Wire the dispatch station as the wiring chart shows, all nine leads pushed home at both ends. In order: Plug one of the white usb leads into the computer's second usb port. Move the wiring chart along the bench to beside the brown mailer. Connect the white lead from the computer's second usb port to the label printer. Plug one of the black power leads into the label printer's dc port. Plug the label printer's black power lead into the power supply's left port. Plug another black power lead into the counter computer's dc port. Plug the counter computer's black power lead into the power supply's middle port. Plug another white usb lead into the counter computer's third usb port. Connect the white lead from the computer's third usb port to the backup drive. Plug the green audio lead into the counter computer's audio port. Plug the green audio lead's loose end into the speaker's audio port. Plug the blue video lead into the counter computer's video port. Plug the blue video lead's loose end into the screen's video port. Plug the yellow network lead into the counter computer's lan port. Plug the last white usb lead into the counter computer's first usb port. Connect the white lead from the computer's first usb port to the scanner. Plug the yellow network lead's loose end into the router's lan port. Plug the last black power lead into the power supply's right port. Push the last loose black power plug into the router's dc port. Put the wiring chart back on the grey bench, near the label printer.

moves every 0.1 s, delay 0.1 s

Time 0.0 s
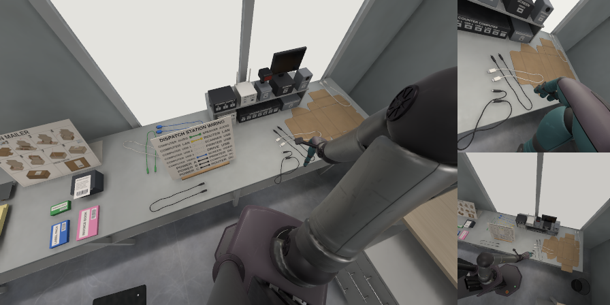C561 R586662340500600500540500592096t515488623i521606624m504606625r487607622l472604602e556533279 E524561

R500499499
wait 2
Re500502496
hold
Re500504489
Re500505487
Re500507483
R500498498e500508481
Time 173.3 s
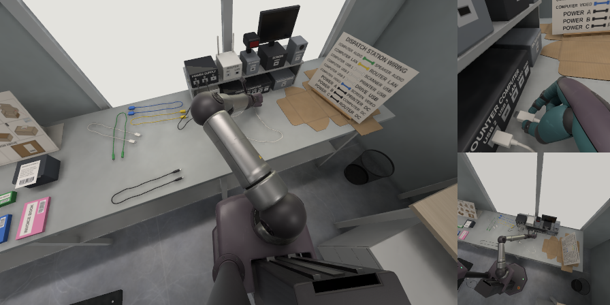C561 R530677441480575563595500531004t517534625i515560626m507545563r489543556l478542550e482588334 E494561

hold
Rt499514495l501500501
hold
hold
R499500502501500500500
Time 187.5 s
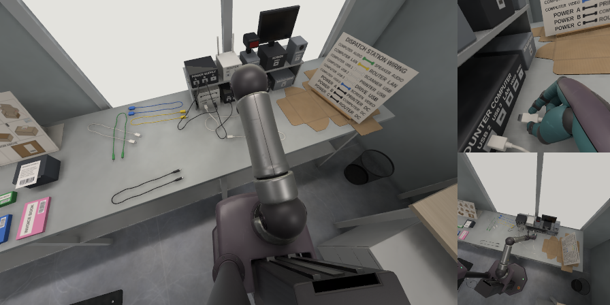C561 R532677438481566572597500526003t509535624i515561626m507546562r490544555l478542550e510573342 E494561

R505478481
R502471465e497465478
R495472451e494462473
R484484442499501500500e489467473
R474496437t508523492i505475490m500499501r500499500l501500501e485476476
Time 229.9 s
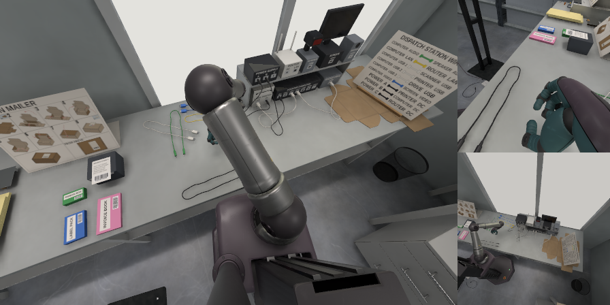C561 R488657349518587454407500464008t518530606i518564608m506543574r490540566l479539560e488559319 E494561

hold
hold
hold
hold
hold
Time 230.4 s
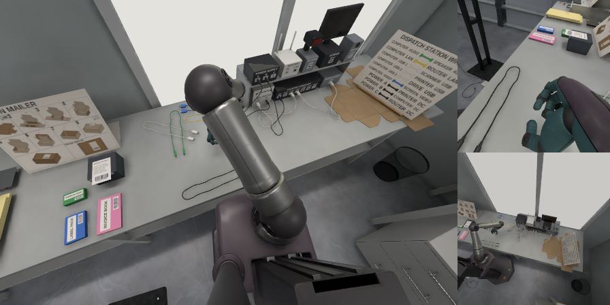C561 R487657349517587454407500464008t518530606i518564608m506543574r490540566l479539560e487559319 E494561

hold
R487501501
R471503504501500500500
R451506507
R439508509
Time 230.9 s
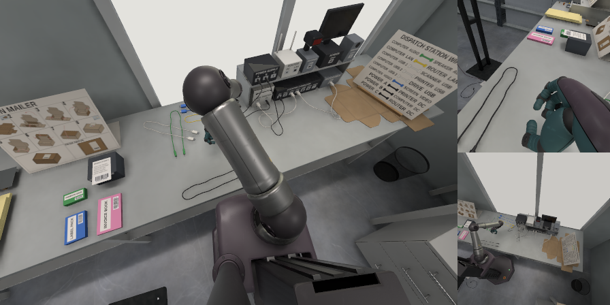C561 R478658351518587455407500464008t518530606i518564608m506543574r490540566l479539560e484560319 E494561

R430510510
R426510510
R424510510
R423510510
R423511510
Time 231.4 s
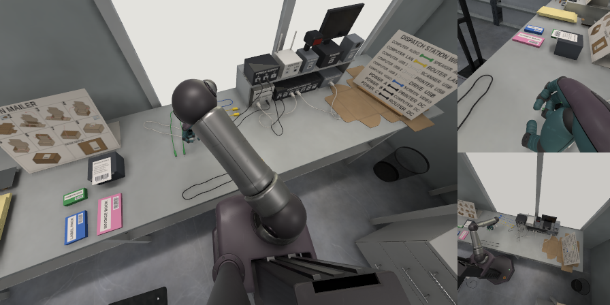C561 R453661354518587455407501464008t518530606i518564608m506543574r490540566l479539560e477569319 E494561

R425514510
R431523509
R441531508
R460537505
R478537503
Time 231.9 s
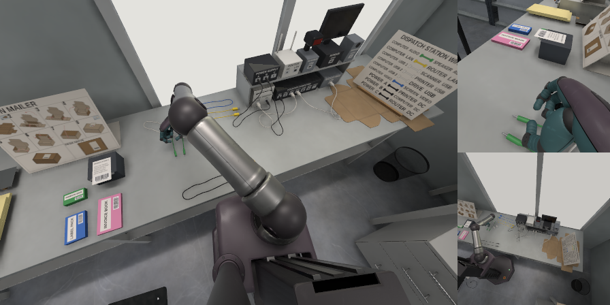C561 R428670358518587455407501464008t518530606i518564608m506543574r490540566l479539560e470585322 E494561

R492527501
R499516500
hold
hold
hold
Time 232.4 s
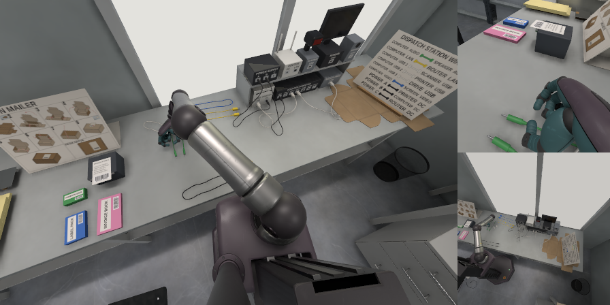C561 R425678358518587455407500464008t518530606i518564608m506543574r490540566l479539560e470590324 E494561

hold
R502507493
R503514488
R504521483
R505524482
R507523485
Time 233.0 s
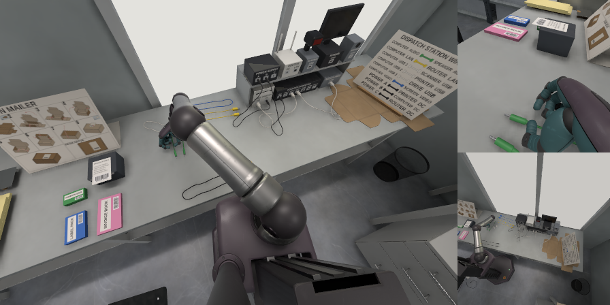C561 R426682355517588455407500464008t518530606i518564608m506543574r490540566l479539560e468591322 E494561

R507519490
R506512494
hold
hold
R501500499
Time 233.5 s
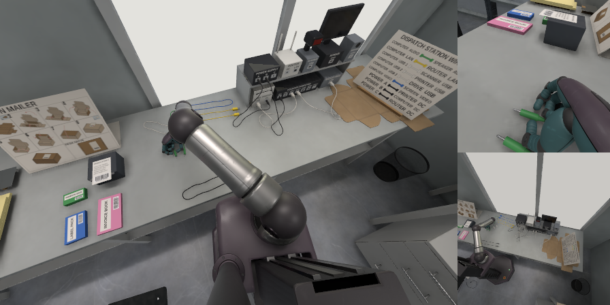C561 R428688352517588455407500464008t518530606i518564608m506543574r490540566l479539560e467592322 E494561

hold
hold
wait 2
R501500499t500505500i501495500
hold
hold
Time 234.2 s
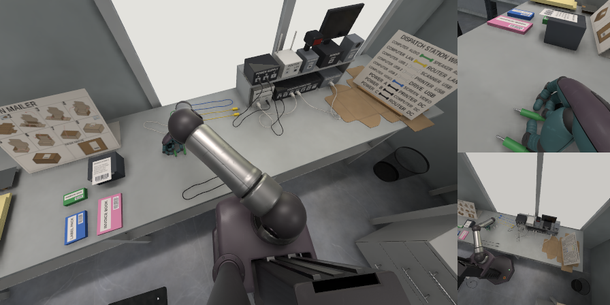C561 R428688352517588455407500464003t518533606i519560608m506543574r490540566l479539560e467592322 E494561

Ri500495500
Ri500495500
Rt500498500i499500500
Rt500500499i500499499m500500499r500500499l500500499
Rt500503498i501497498m500500497r500500497l500500497
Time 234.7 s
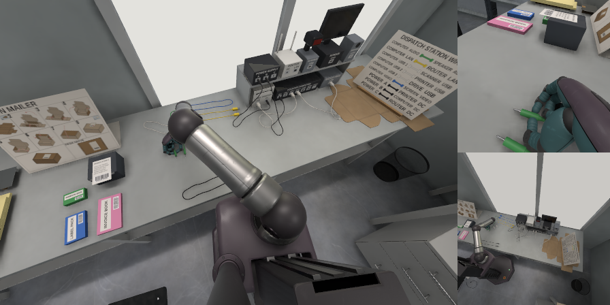C561 R428688352517588455407500464002t518534606i518557608m507543574r490540566l479539560e467592322 E494561

Rt500505497i501496497l501500497
Ri501496498m500500497r500500497
Rt500504499i500497499m500500497r500500497l501501497
Rt500502500i500498500m500500497
Rm500500497r500500497l500500498
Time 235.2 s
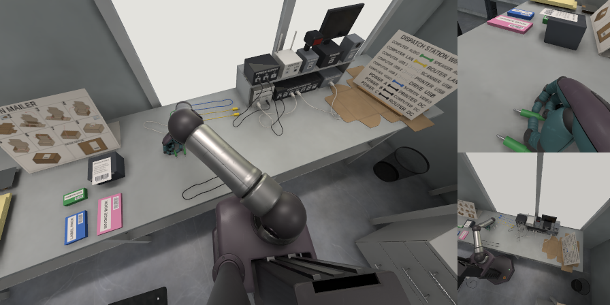C561 R428688352517588455407500464000t518535606i519556607m507543569r490540561l479540555e467592322 E494561

R501500499m500500497r500501498l500501498
Rm500501498
hold
Rr499501500
Rt500503499i500497499r499501499
Rm500500499
Rt501504498i501496498m500500498r500501498l500500499
Rt501505498i501495498r500501498l500501498
Rt501506498m500501498r500501498
hold
R502492495t501509496i502492496
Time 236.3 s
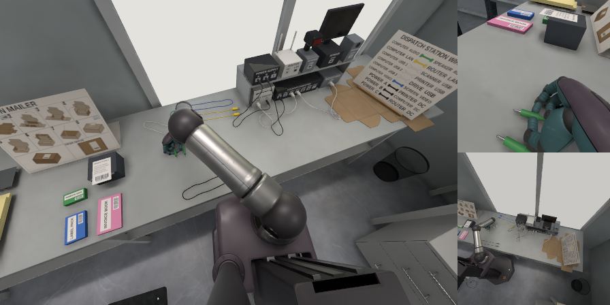C561 R428688352517588455407500464000t518535606i519556607m507545563r490543557l478542551e467592322 E494561

R504479489t501513493i502489493
R506466477t501511494i502490494
R509459464t501508496i500492496m500500499r500501499
R510459452t501506497i498493497
R510462444t502507496i496493496
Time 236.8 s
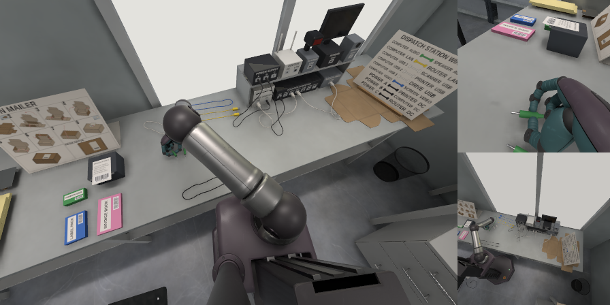C561 R429679345517588455407500464000t517535606i523555608m507545563r490543556l478542551e467579314 E494561

R510465439t502509496i499492496
R509468437499500500500t502510495i500491495
R508469436498501500500t502512494i502490494
R507469437498503499500t502513493i502489493
R505468437497505499500t502514492i502487491
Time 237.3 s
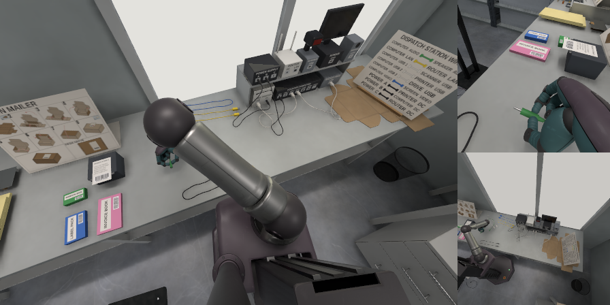C561 R432667323517587454406500465000t518536606i522556608m507545562r490543556l478542551e469560298 E494561

R504466438497508499500t502513493i497488492
R502464440496510499500t503511494i498490494
R500462441495512498500t503512493i501489493
R498460443494514499500t503508495i500492495
R497459444493515499500t502507497i500494497
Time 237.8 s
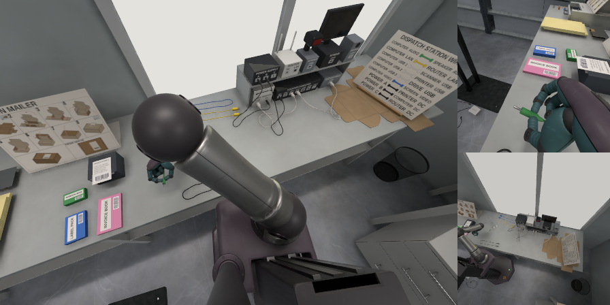C561 R433653300512585449403500476000t518536606i519555608m507545562r490543556l478542551e479544282 E494561

R496458444493516499500t501506497i501495497
R496458444493517499500
R496460447493517499500
R497463451493516500500i502494496
R498471462494512500500
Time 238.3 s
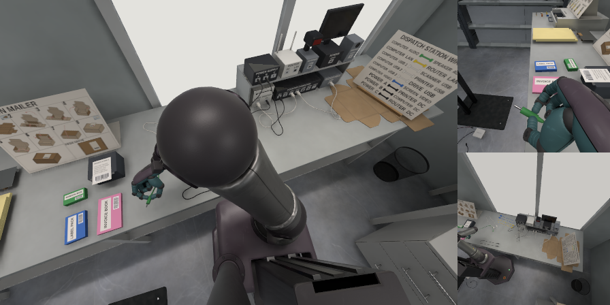C561 R430637277500579439400500500000t519536606i519556608m507545562r490543556l478542551e498531270 E494561

R499481476i501494497
R500490488
hold
hold
hold
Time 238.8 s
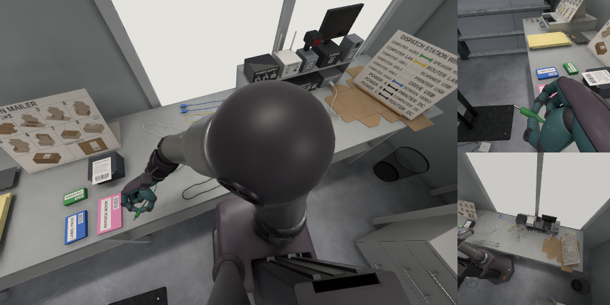C561 R429632271496577437400500506000t519536606i519556608m507545562r490543556l478542551e505529268 E494561

hold
hold
Re504499507
Re508498513
Re511498518
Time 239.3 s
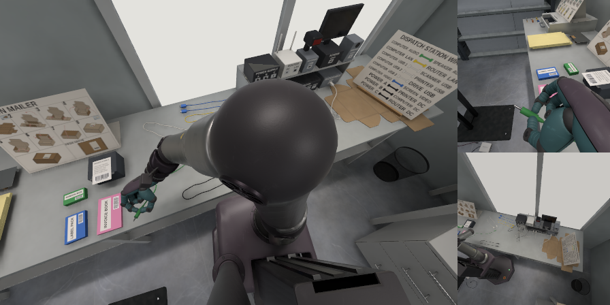C561 R429632271496577437400500506000t519536606i519556608m507545562r490543556l478542551e506528270 E494561

R501499501501501500500e511498519
R501500500e511498519
Re510498518
Re510499519
Re509500519
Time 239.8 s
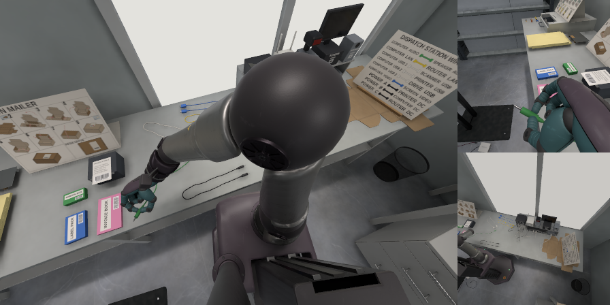C561 R429632271496578437400500507000t519536606i519556608m507545562r490543556l478542551e510528277 E494561

R501499500e510501519
Re509501519
Re510502519
Re510502520
Re510503521
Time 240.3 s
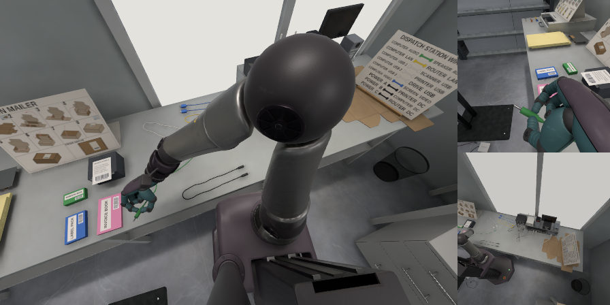C561 R429632271496578437400500507000t519536606i519556608m507545562r490543556l478542551e514528284 E494561

Re510503522
Re510504523
Re511505525
Re512506526
Re513508528
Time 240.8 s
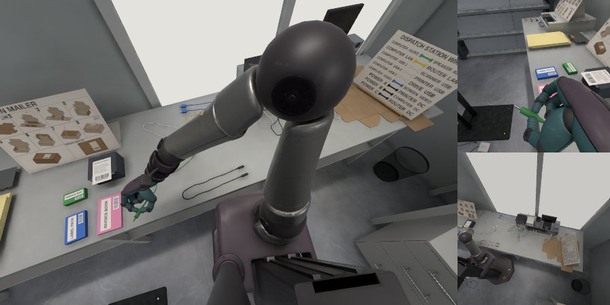C561 R429632271496578437400500507000t519536606i519556608m507545562r490543556l478542551e518530292 E494561

Re513509530
Re514511531
Re514512533
Re514514533
Re513515533
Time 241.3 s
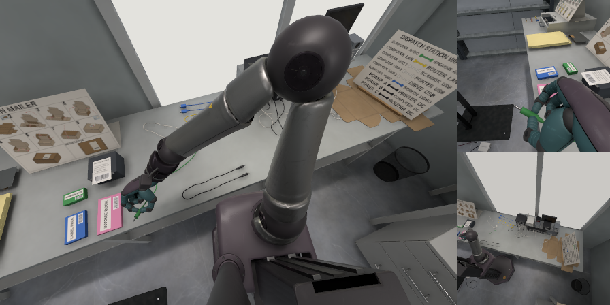C561 R429632271496578437400500507000t519536606i519556608m507545562r490543556l478542551e523533304 E494561

Re512516532
Re512517531
R501493505498503501500e515514524
R500483517495508501500e522506511
R499469531491515502500e530498497
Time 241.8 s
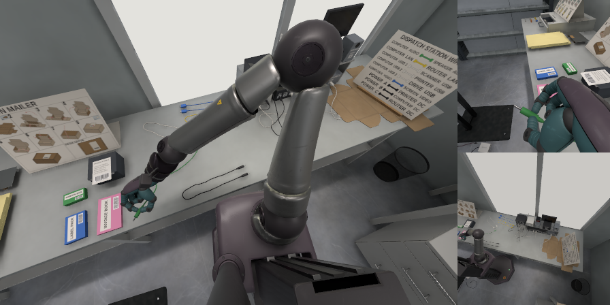C561 R429631272494577436400500509000t519536606i519556608m507545562r490543556l478542551e529539314 E494561

R497457544488522503500t500505498i501493496e537492486
R497448553486527504500e540490479
R497444558484529505500t500506497
R497442560484530507500t501508496i502492495
R497441560484531508500t501509495i502490494e532492473
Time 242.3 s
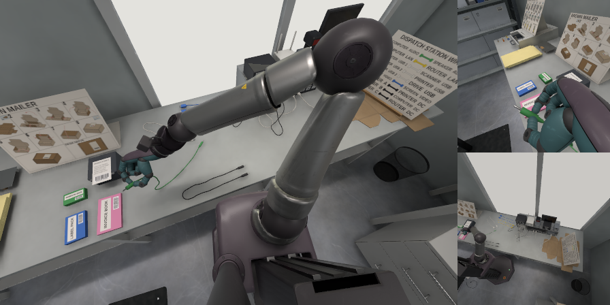C561 R426612292468564430409500541000t518536606i519555608m507545562r490543556l478542551e543535307 E494561

R498441559485532510500t501511495i502489493e531494473
R501441557486533511500t501512494i502488492e531496474
R503442554487535512500t501513493i502487491e532498476
R506444549489536512500e536503483
R508447542491537512500
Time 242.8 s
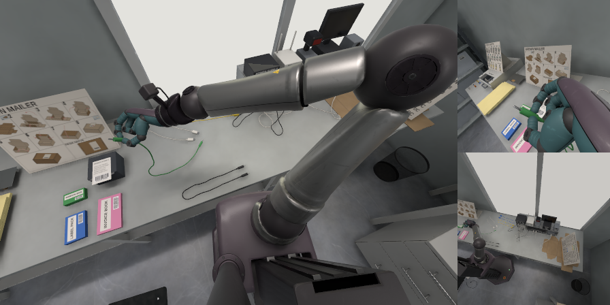C561 R424589314432545442435500576000t518536606i520555608m507545562r490543556l478542551e555533297 E494561

R512451535493537511500e551534531
R515454531494537510500e545538538
R517455529496537511500
R517454527497538512500e514523529
R516453525499539512500e498516528
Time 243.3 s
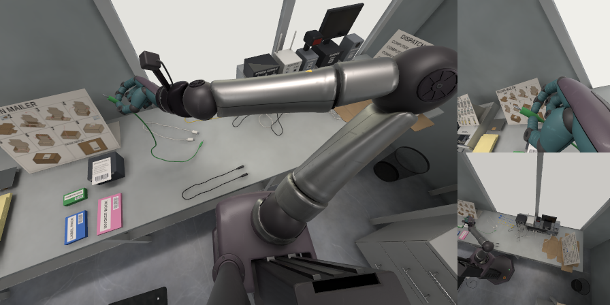C561 R428571328407531479478500598000t518536606i520555608m507545562r490543556l478542551e569544306 E494561

R515453524500539512500e483508527
R514454524501539512500e470505530
R513454524502539512500e455510541
R512455523503539511500e441515549
R511455524504539511500e431516547
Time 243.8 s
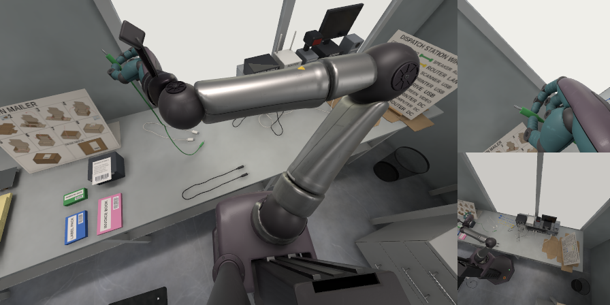C561 R434551341407515533534500594000t518536606i520555608m507545562r490543556l478542551e559548320 E494561

R510455524505540510500e427508533
R509451523506539509500e431496513
R508441520507536508500e441482491
R514435514506532507500e457474476
R529435505505529505500e479472469
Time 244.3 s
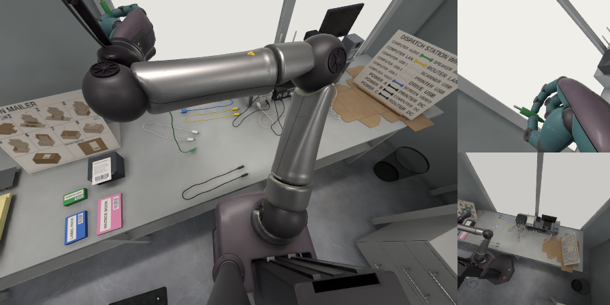C561 R438533351429504570570500571000t518536606i520555608m507545562r490543556l478542551e537547325 E494561

R548445497503527503500e501471462
R565459491501527501500t502512494e521466448
R575472489501528500500e532464434
R579482488500530500500t502511494i501488492e535465425
R579490490500531500500t502512493i502487491e530473429
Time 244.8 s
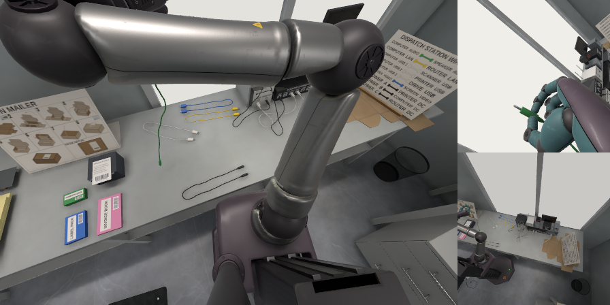C561 R461517351458500591591500542000t518536606i520555608m507545562r490543556l478542551e543534305 E494561

R577494494500531500500t502513493e525481439
R576496499500530499500e520486444
R561497503499524499500e513490457
R539498503
R519499501499508500500
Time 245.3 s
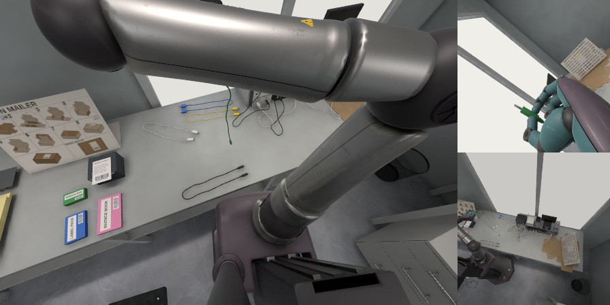C561 R488516351491501600600500509000t519536606i519555608m507545562r490543556l478542551e551529286 E494561

R507499500t501511495i502489493
Rt501507497i502493495
Rt501505498i501494496
Ri498493495
hold
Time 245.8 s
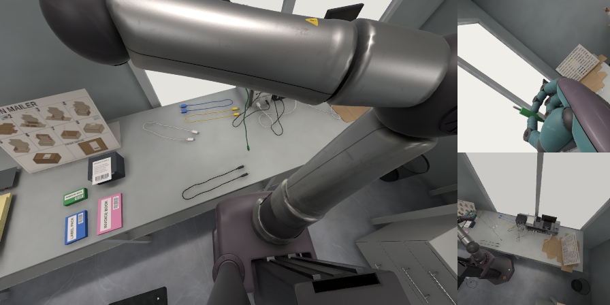C561 R490516351495501600600500506000t519536606i519555608m507545562r490543556l478542551e551529285 E494561

Ri500494496
hold
hold
hold
hold
